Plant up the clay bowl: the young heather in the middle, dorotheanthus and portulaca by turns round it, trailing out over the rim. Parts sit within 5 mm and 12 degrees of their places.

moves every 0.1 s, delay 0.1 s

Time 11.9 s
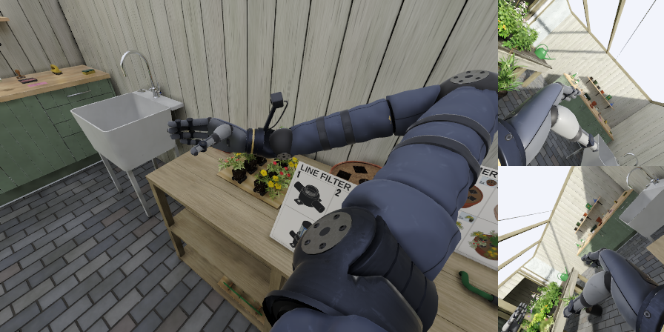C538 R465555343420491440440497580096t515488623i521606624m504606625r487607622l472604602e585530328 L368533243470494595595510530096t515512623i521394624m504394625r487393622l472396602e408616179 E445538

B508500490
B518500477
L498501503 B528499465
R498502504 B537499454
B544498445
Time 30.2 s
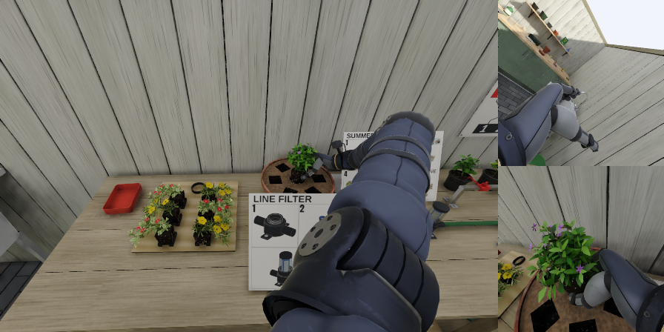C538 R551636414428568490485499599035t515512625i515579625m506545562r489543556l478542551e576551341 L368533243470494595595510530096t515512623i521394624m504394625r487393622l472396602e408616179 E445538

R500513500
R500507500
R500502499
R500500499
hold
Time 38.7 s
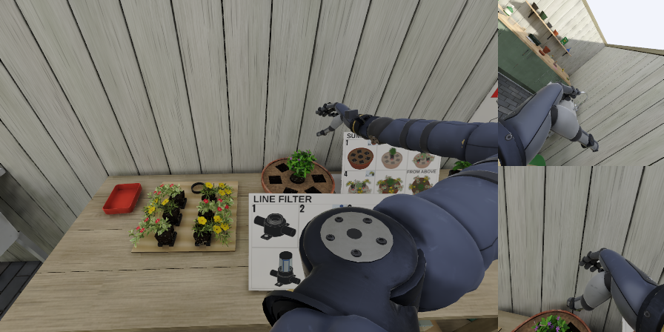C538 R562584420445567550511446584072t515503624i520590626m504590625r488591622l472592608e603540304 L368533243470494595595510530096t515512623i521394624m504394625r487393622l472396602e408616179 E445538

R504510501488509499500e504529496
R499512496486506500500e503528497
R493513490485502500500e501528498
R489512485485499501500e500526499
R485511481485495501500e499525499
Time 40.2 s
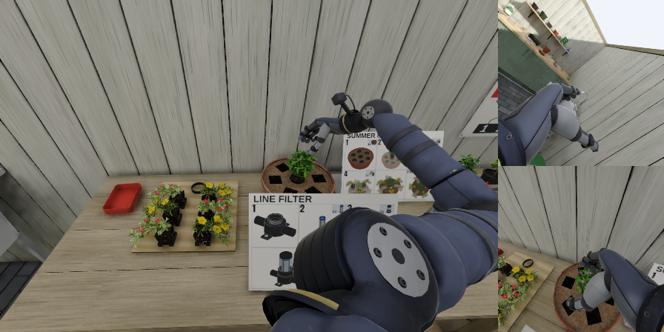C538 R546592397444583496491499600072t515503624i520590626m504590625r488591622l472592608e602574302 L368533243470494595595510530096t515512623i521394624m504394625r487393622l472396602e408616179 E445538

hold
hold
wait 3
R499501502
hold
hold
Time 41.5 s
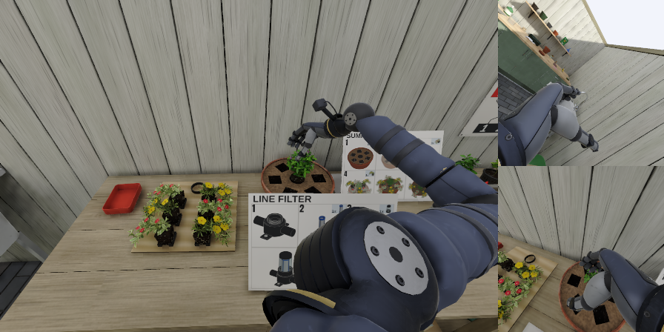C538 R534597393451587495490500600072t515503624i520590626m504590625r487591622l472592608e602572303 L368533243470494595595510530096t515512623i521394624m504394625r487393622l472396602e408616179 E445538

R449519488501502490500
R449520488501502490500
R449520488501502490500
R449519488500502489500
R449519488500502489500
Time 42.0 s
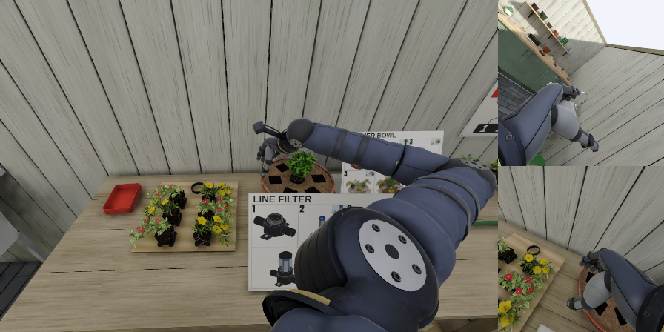C538 R506608387469595499494499600072t515503624i520590626m504590625r487591622l472592608e595565319 L368533243470494595595510530096t515512623i521394624m504394625r487393622l472396602e408616179 E445538

R448519488500502490500
R449519488500502490500
R451521488500502489500
R453523489501501490500
R457525490501501492500e437489528
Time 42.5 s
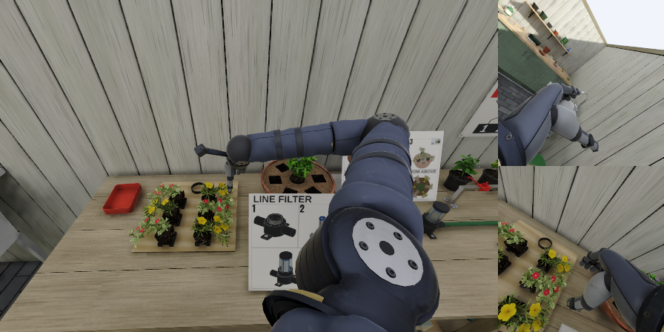C538 R480619380488599500497500600072t515503624i520590626m504590625r487591622l472592608e569555345 L368533243470494595595510530096t515512623i521394624m504394625r487393622l472396602e408616179 E445538

R469527493500501494500e449493519
R482525496500501496500
R493516497
R499505499
hold
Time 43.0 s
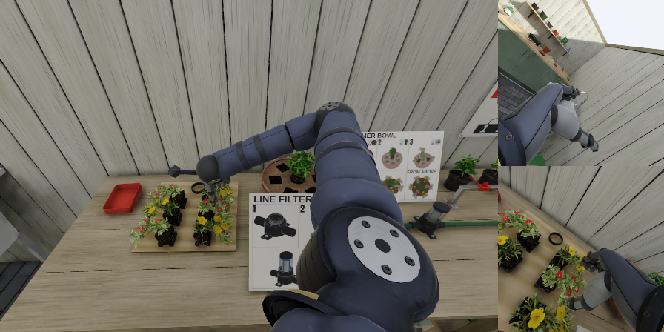C538 R469631377497600500499500600072t515503624i520590626m504590625r487591622l472592608e546552355 L368533243470494595595510530096t515512623i521394624m504394625r487393622l472396602e409616179 E445538

hold
R486512501
R474524502
R474530501
R481531500
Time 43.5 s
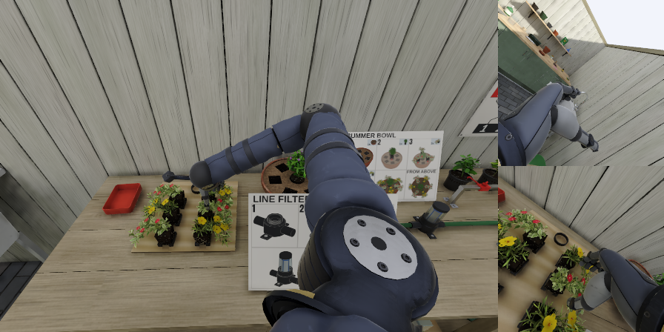C538 R462638378497600500498500600072t515503624i520590626m504590625r487591622l472592608e539554356 L368533243470494595595510530096t515512623i521394624m504394625r487393622l472396602e408616179 E445538

R490529500500500500500
R496525500t500503500i501498500m500498500r500498500l500498501e484509500
R498521500t500505500i500498500e488506500 Le499500499
R499517499t501511500i500495500m500496500r500498500
R499509499t500498500i500499500m500499500
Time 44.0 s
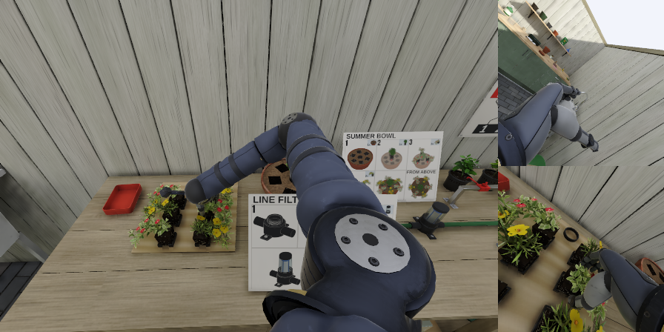C538 R457652378497600500498500600065t515509624i521588626m504588625r488589622l472590609e527559357 L368533243470494595595510530096t515512623i521394624m504394625r487393622l472396602e408616179 E445538

Rt500495500
Rm500502500
Rt500504500i500496500m500496500r500496500l500496500
Rt500512500i500489500m500488500r500488500l500489500
Rt500512500i500489500m500488500r500488500l500489500
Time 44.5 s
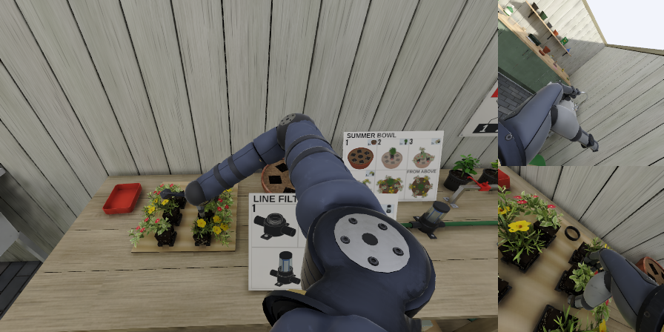C538 R457653378497600500498500600061t515509624i521585626m504584625r488586622l472587609e526560357 L368533243470494595595510530096t515512623i521394624m504394625r487393622l472396602e408616179 E445538

Rt500501500i500500499m501500500r500493500l500495500
Rt501505500i500499500m500501500r500496500l500497500
Rt501512498i500496499m500498499
Rt501517497i500491499m500495499r500497499
Rm500496499r500497499
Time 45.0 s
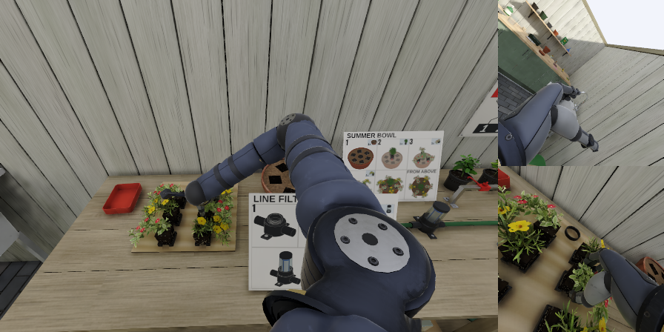C538 R457653378497600500498500600046t516517624i521578625m504578625r487577622l472577609e527560357 L368533243470494595595510530096t515512623i521394624m504394625r487393622l472396602e408616179 E445538

Rt500517497i500490499m500494499l500497500
R500500500
hold
R500499500
R501495500
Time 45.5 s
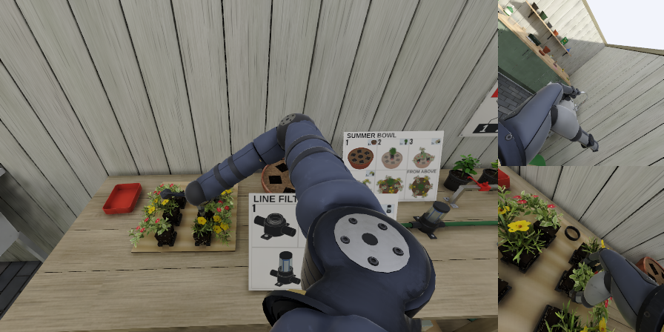C538 R457653378497600500499500600045t516518624i521578625m504577625r487576621l472574609e527560357 L368533243470494595595510530096t515512623i521394624m504394625r487393622l472396602e408616179 E445538

R501488501
R500479501
R500470500
R500463499e513485500
R500460499e512483499 Le502500499
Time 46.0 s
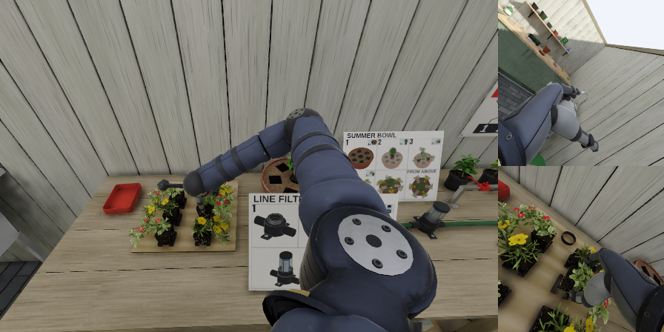C538 R457642378497600500498500600045t516518624i521578625m504577625r487576621l472574609e530557357 L368533243470494595595510530096t515512623i521394624m504394625r487393622l472396602e408616179 E445538

R500460500e513485499
R500464500e510488499
R500477500 Le498500501
hold
hold
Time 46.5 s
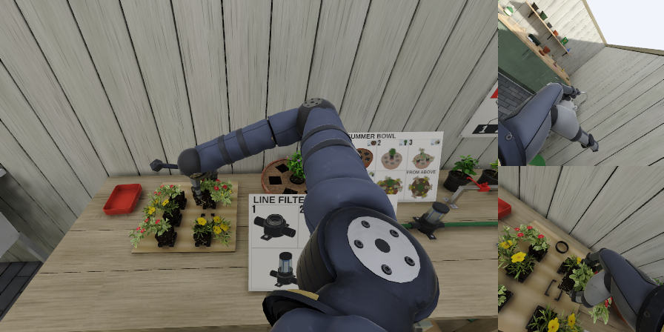C538 R458626378497600500499500600045t516518624i521578625m504577625r487576621l472574609e536550356 L368534243470494595595510530096t515512623i521394624m504394625r487393622l472396602e409616178 E445538

hold
R501484500e504491499
R504467501500500501500
R511456503
R519454504499500501500
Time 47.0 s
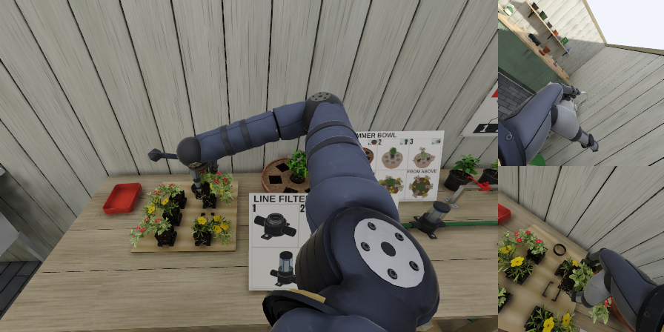C538 R459616379496600500498500600045t516518624i521578625m504577625r487576621l472574609e539548356 L368533243470494595595510530096t515512623i521394624m504394625r487393622l472396602e408616179 E445538

R528456507t499517497
R536461510500500501500
R542467511500500501500
R545472512500500501500
R548478512
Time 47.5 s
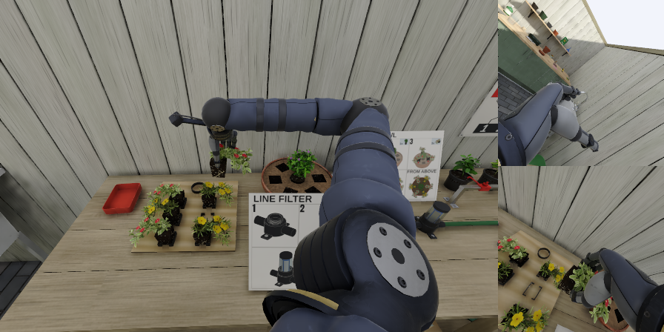C538 R477595384494600500499500600045t515517624i521578625m504577625r487576621l472574609e559548350 L368533243471494595595510530096t515512623i521394624m504394625r487393622l472396602e408616179 E445538

R549483513499500501500
R551487513
R552489514500500501500
R552492514e527524475
R548493512500500501500
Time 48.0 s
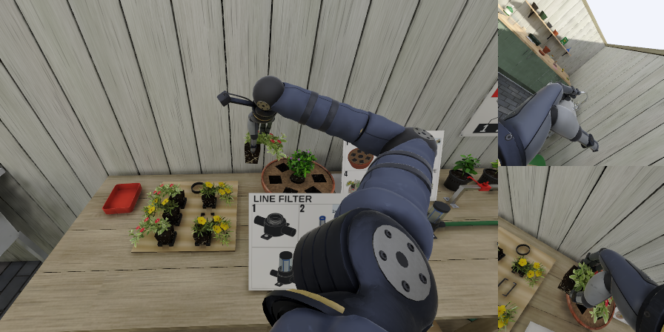C538 R504587391491600499498501600045t515517624i521578625m504577625r487576621l472574609e580559338 L368533243471494595595510530096t515512623i521394624m504394625r487393622l472396602e408616179 E445538

R530496507
hold
hold
hold
hold
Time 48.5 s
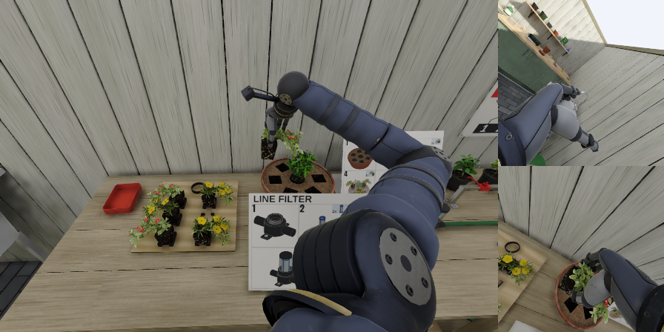C538 R515586394491600499498501600045t515517624i521578625m504577625r487576621l472574609e586565331 L368533243470494595595510530096t515512623i521394624m504394625r487393622l472396602e408616179 E445538

hold
R502500500
R504501501
R510504503e508500492
R519506505500500501500e512499487
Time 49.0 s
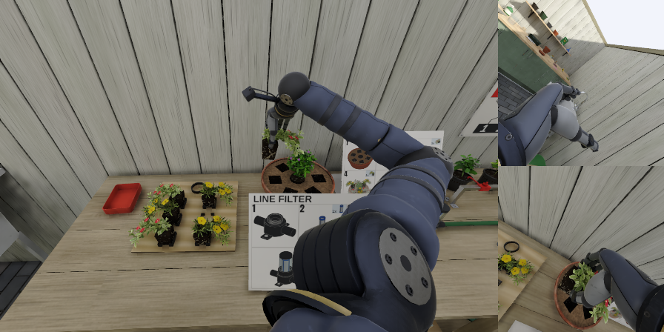C538 R516586394491600499498501600045t515517624i521578625m504577625r487576621l472574609e586565331 L368533243470494595595510530096t515512623i521394624m504394625r487393622l472396602e408616179 E445538

R528506507e515497483
R535503509500500501500e517495480
R540500509e518489478
R542495509500500501500e518486477
R541490509e514483481
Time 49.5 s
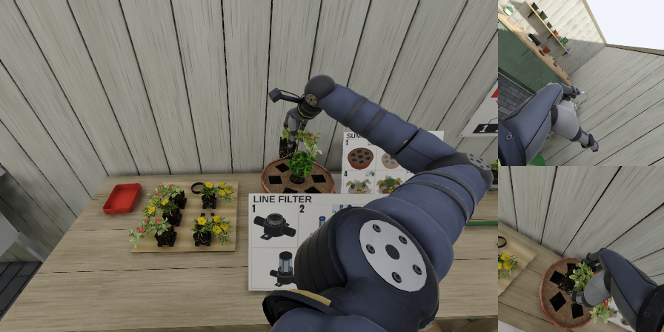C538 R533588398489599498498501600045t515517624i521578625m504577625r487576621l472574609e594563321 L368533243470494595595510530096t515512623i521394624m504394625r487393622l472396602e408616178 E445538

R537487508501501501500e511482484
R529487506e508484488
R519489504e504489494
R509494502e502494497
R503498501
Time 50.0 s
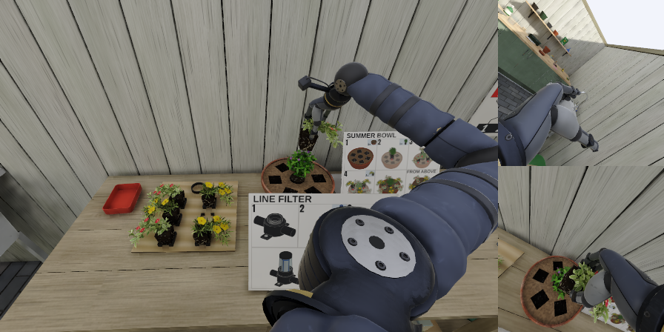C538 R548583402488599499499501600045t515517624i521578625m504577625r487576621l472574609e599555314 L368533243470494595595510530096t515512623i521394624m504394625r487393622l472396602e408616179 E445538

hold
hold
R522501505
R544503511499500501500
R553507514499501502500
R551514515
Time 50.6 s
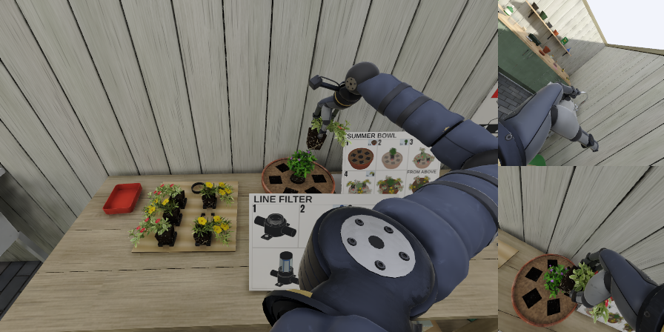C538 R559583405488599499499501600045t515517624i521578625m504577625r487576621l472574609e601554312 L368534243470494595595510530096t515512623i521394624m504394625r487393622l472396602e409616179 E445538

R544524515500500501500
R535534514e499513501
R521543511501500501500
R507549508
R496550505500501501500
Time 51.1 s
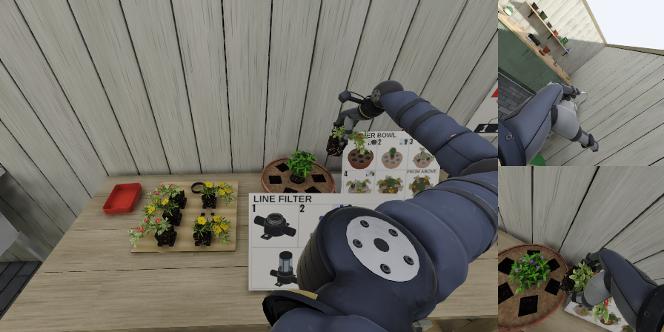C538 R579598412485599498499502600045t515517624i521578625m504577625r487576621l472574609e601559311 L368533243470494595595510530096t515512623i521394624m504394625r487393622l472396602e408616179 E445538

R488547502
R485539500
R486530500
R491516499
R497505499
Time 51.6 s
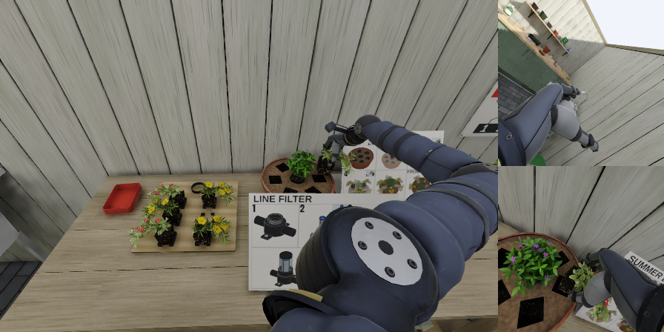C538 R574621414484599498500502600045t515517624i521578625m504577625r487576621l472574609e600563313 L368533243470494595595510530096t515512623i521394624m504394625r487393622l472396602e408616179 E445538

hold
hold
hold
hold
R499507502500499501500e498506502
R499514503e497508502
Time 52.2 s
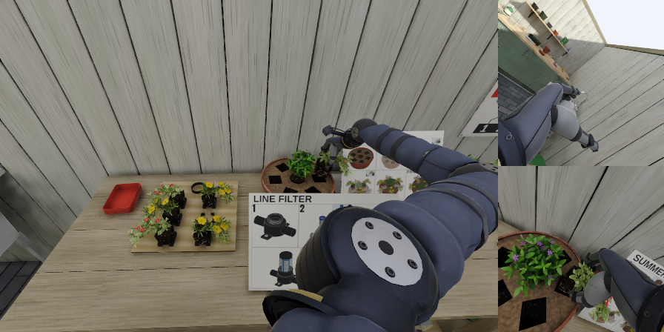C538 R573623414484599498500502600045t515517624i521578625m504577625r487576621l472574609e599563313 L368533243470494595595510530096t515512623i521394624m504394625r487393622l472396602e408616179 E445538

R498518502501500500500
R498518501
R497519499500500497500
R496519499500500495500
R495518500500500494500
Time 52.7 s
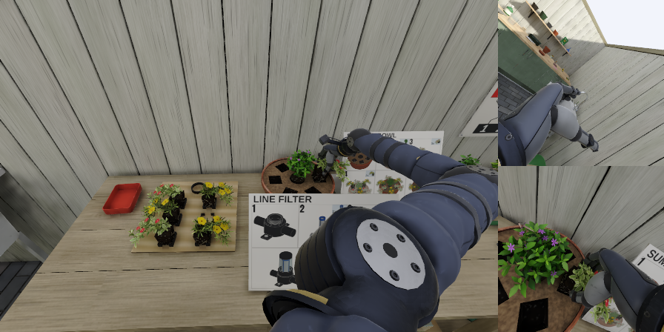C538 R572632415485599499499501600045t515517624i521578625m504577625r487576621l472574609e598566315 L368533243470494595595510530096t515512623i521394624m504394625r487393622l472396602e408616179 E445538

R496516500500500494500
R497512500501500495500t502517497i499490499r501498500
R498508500501500497500
R499504499
R499502499
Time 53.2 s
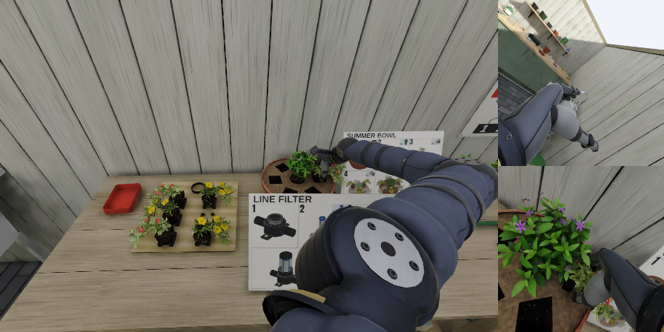C538 R571640415494600499499500600045t514517624i521577625m504577625r488577622l472574609e596564319 L368533243470494595595510530096t515512623i521394624m504394625r487393622l472396602e408616179 E445538

hold
hold
Rt502513498i499493499m500496499
Rt501504500i500498500m500498500r500499500
Rt500499500i500501500m500501500r500501500l500501500
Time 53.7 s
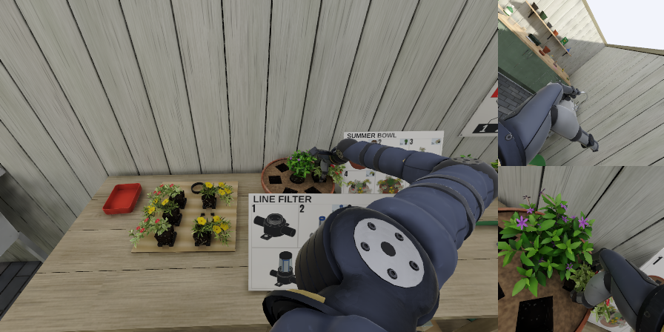C538 R571641415495600500499500600045t514517624i520577626m504578625r488577622l472574609e596564319 L368533243470494595595510530096t515512623i521394624m504394625r487393622l472396602e408616179 E445538

Rt500498500i500502500m500502500r500502500l500503500
Rt501497500i500503500m500504500r500504500l500504500
Rt501496500i500504500m500504500r500505500l500505500
Rt501489500i500511500m500511500r500511500l501513500
Rt501489500i500510500r500511500l501513499
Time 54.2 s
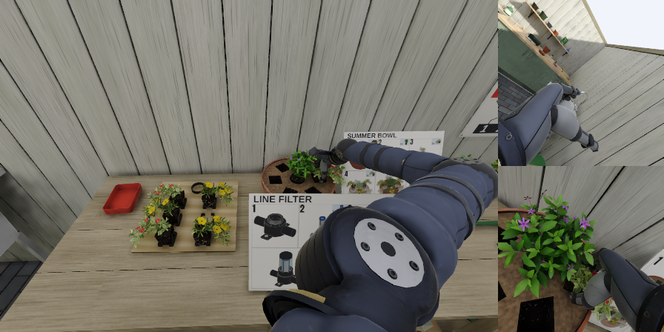C538 R571641415494600499499500600053t514513624i520581626m504582625r488581622l472578609e596564319 L368533243470494595595510530096t515512623i521394624m504394625r487393622l472396602e408616179 E445538

Rm500507500
Rl500504499
Ri501501500
hold
hold
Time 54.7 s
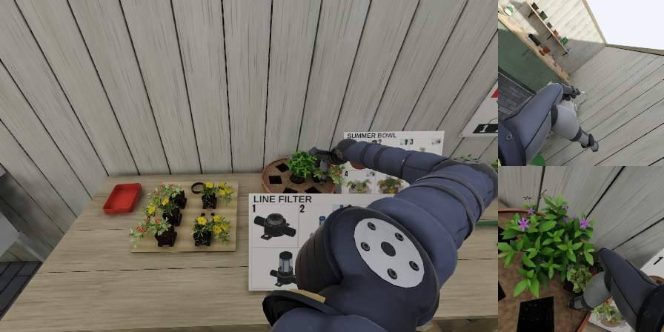C538 R571641415494600499499500600074t515502624i521591626m504591625r487592622l473592608e596564319 L368533243470494595595510530096t515512623i521394624m504394625r487393622l472396602e408616179 E445538

R501493500t500494500i500506500m500506500r500506500l500505498 L498501497496499498500t500492501i500508501m500508500r500509500l500506503
R502485500 L495502493492498496500t500489501i500512501m500512500r500512500l500509505
R502476500e504499494 L492502490488498494500t500488501i500513501m500512500r500512500
R501470500e504499494 L490503489486497493500t500495500i500504500m500505500r500505500l501506503
R501465500e504496495 L489503488485497492500t500495500i500503500m500505500r500504500l501502501
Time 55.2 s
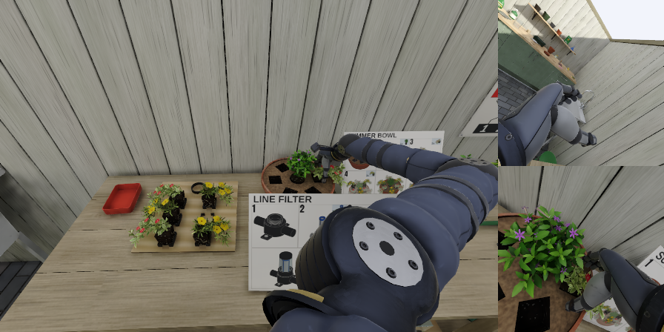C538 R572635415494600499499501600085t515497624i521597626m504597625r487598622l472598606e597564317 L366535240468506595595508531080t515501624i521406626m504405625r487405622l472403606e403611176 E445538

R501463500e504494495 L490503489484497492500t500492501i500504500m500502500r500503500l500503501
R500457500e503493497 L490503489484496492500t500498500i500502500m500503500
R499452499e502495498 L490503489485496492500t500491500i500503500m500502500
R499450498 L490503489485497492500t500502500i500499500m500501500e485469485
R498450497 L489503489484497492500t500503500e485465478
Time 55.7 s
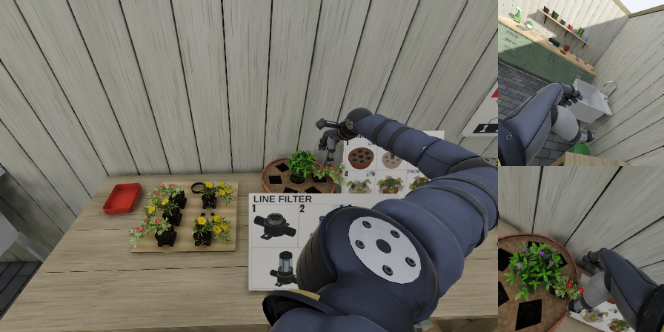C538 R572613415494600500499500600086t515496624i521597626m504597625r487598622l472598606e599561314 L360538234465536586593503536068t515494625i521411626m504410625r488409622l472408608e392596171 E445538

R497450496 L489503488484497492500l501500500e488464477
R494451495 L489503489485497492500e491466480
R492452492 L489503490485497492500e493467483
R491453489 L490503490485497493500e495467483
R487456484 L490503490485497493500e497464481
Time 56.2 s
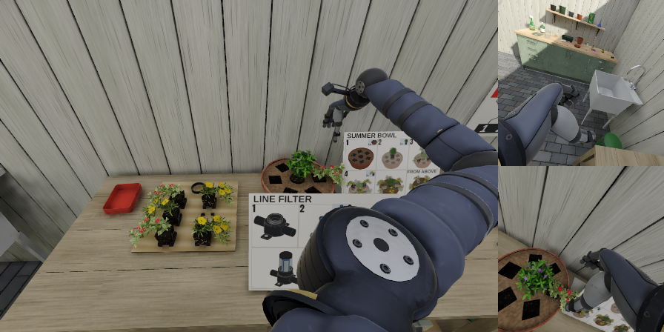C538 R570586412494600500499500600086t515496624i521597626m504597625r487598622l472598606e599557314 L354541227469564570591500541071t515496625i521410626m504410625r488409622l473408608e386577161 E445538

R482461478 L489504490485497492500e499460481
R476472470 L489504489485497492500e501460482
R472485465 L489504489485497492500e502461485
R471494464499500500500e503501495 L489503490486497493500e503464489
R472499465e505498490 L490503491487497494500e504468492
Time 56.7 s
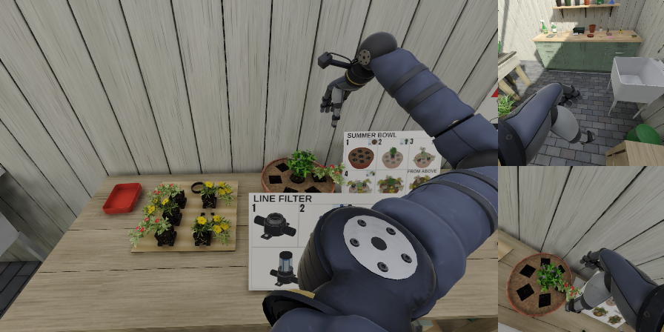C538 R560568400495600500499500600086t515496624i521597626m504597625r487598622l472598606e600555313 L349543221475584549589499546071t515496625i521410626m504410625r488409622l473408608e386556151 E445538

R476501470 L492503494489498495500e503473497
R481501476 L494503495492498496500e502482499
R489500487 L497502497496499498500e501490501
R496501496
L500500500500500500500
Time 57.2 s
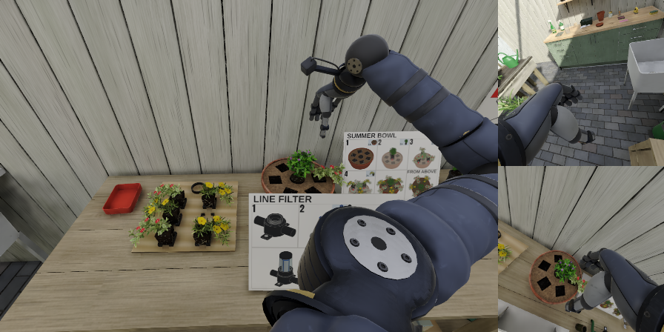C538 R548567384495600500499500600086t515496624i521597626m504597625r487598622l472598606e602555309 L345545217483594530586500550071t515496625i521410626m504410625r488409622l473408608e388545149 E445538

hold
hold
B498500495
B496500486
B492500475
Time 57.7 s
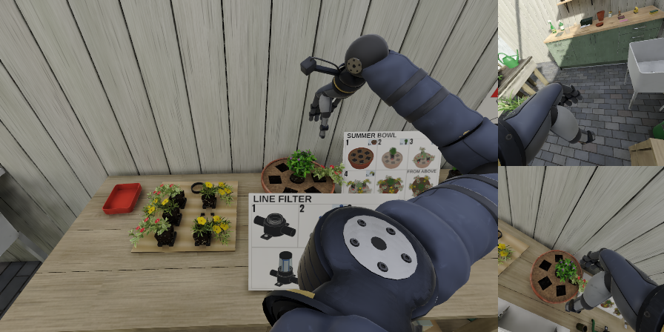C538 R547568384495600499499501600086t515496624i521597626m504597625r487598622l472598606e602555309 L345545217483594530586500550071t515496625i521410626m504410625r488409622l473408608e388545149 E445538

R503500500 L502499501 B489500466
R504500499 B486501457
L502499501 B484501448
B481501441
R501499500 B479501436
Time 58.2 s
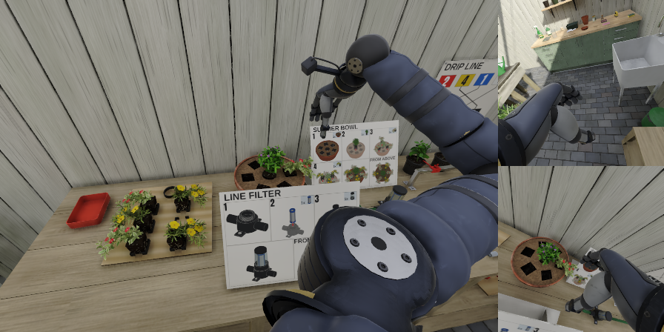C538 R548568384495600499499501600086t515496624i521597626m504597625r487598622l472598606e602555309 L345545217483594530587500550071t515496625i521410626m504410625r488409622l473408608e388545149 E445538

B477501430
B476502425
R501500499 L501499500 B475502421
R501500499 B475502421
B474502421
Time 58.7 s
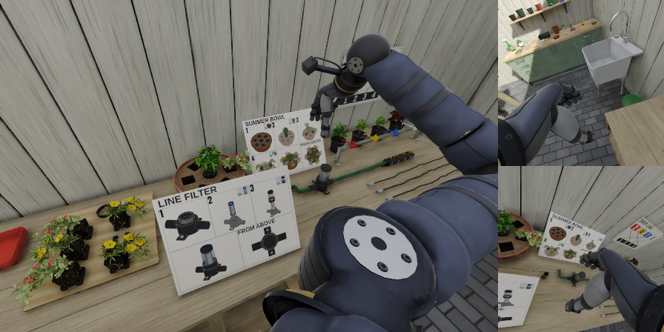C538 R548568384495600499499501600086t515496624i521597626m504597625r487598622l472598606e602555309 L345545217483594530587500550071t515496625i521410626m504410625r488409622l473408608e387545149 E445538

B474502421
B475502423
B476502426
B478502430
B479502436
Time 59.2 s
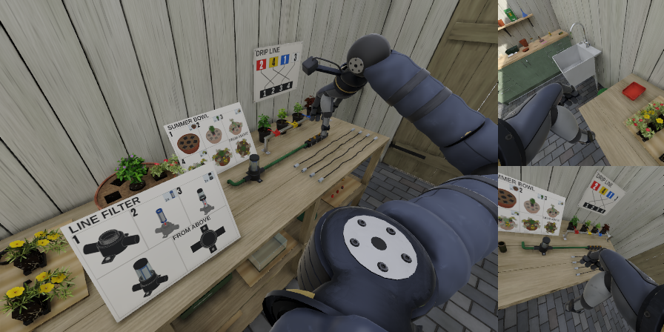C538 R548568384494600499499501600086t515496624i521597626m504597625r487598622l472598606e602555308 L345545217483594530586500550071t515496625i521410626m504410625r488409622l473408608e387545150 E445538

B481501444
B484501452
L499500498 B487501458
R497500500 B490501466
B493501477
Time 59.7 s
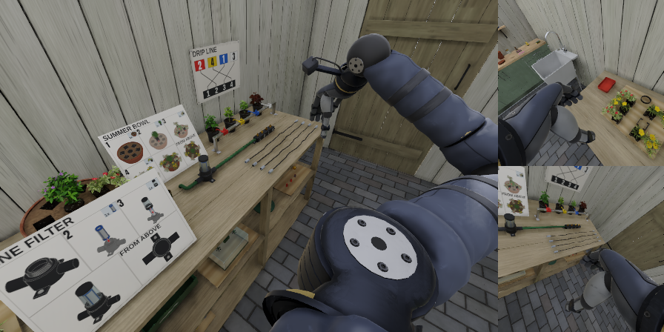C538 R548568384494600499499501600086t515496624i521597626m504597625r487598622l472598606e602555309 L345545217483594530586500550071t515496625i521410626m504410625r488409622l473408608e387545150 E445538

R498500501 L499501499 B496501487
R498500501 L499501498 B499501494
B502501492
B506501482
R500500500 L499500502 B510500470
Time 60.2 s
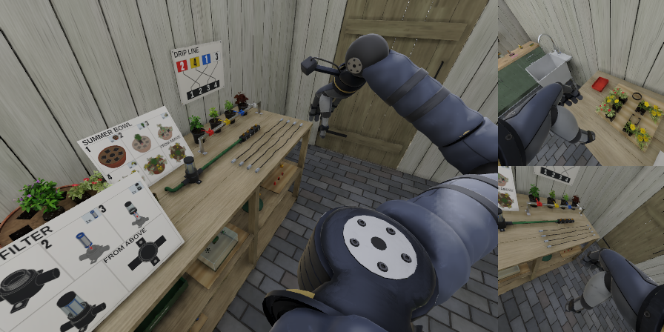C538 R547568384494600499499501600086t515496624i521597626m504597625r487598622l472598606e602555309 L345545217483594530586500550071t515496625i521410626m504410625r488409622l473408608e387545149 E445538

B514500459
R501501502 L500500504 B517500450
B520500442
R501500500 B522499434
B524499427
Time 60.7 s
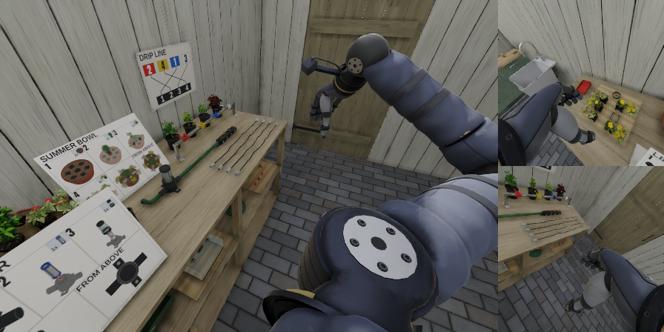C538 R548568384495600499499501600086t515496624i521597626m504597625r487598622l472598606e602555309 L345545217483594530586500550071t515496625i521410626m504410625r488409622l473408608e387545149 E445538

L500500501 B526498421
B528498417
R501501501 L500500502 B529498415
B529498415
B529498415
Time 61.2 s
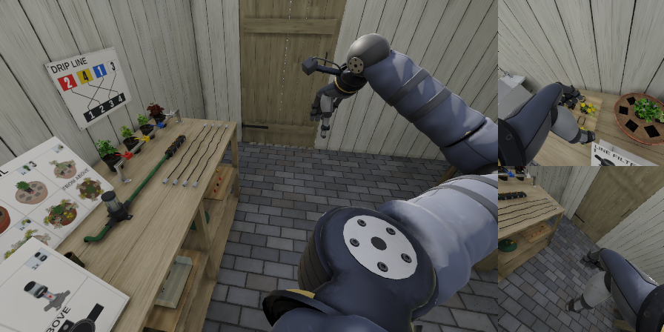C538 R548568384495600499499501600086t515496624i521597626m504597625r487598622l472598606e602555309 L345545217483594530586500550071t515496625i521410626m504410625r488409622l473408608e387545150 E445538

B528498417
B527498420
B525498425
R500500500 B523498433
B520498441
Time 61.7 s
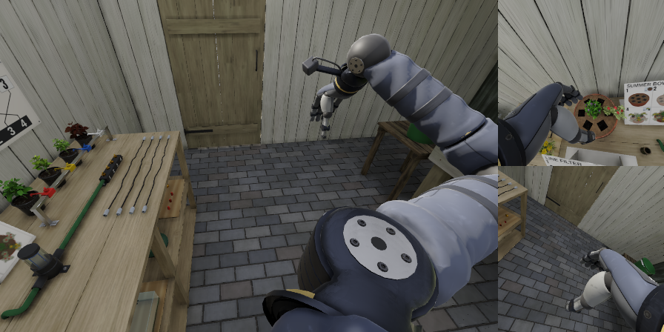C538 R548568384495600499499501600086t515496624i521597626m504597625r487598622l472598606e603555308 L345545217483594530586500550071t515496625i521410626m504410625r488409622l473408608e388545150 E445538

R500499499 B517498450
R500499499 L501500498 B514499460
B511499471
L500500498500500500500 B507499481
R499500499 L500499498 B504499491
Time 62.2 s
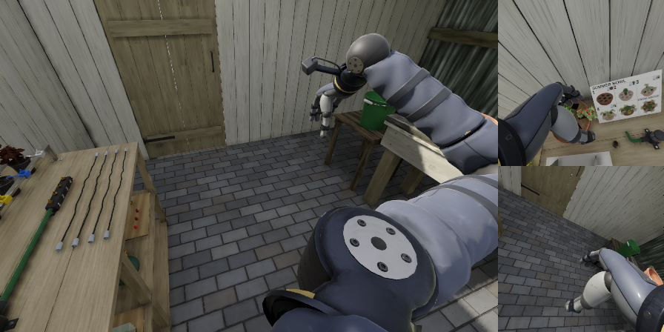C538 R548568384494600499499501600086t515496624i521597626m504597625r487598622l472598606e602555308 L345545217483594530586500550071t515496625i521410626m504410625r488409622l473408608e387545149 E445538

L501499497
R500499499
hold
hold
hold
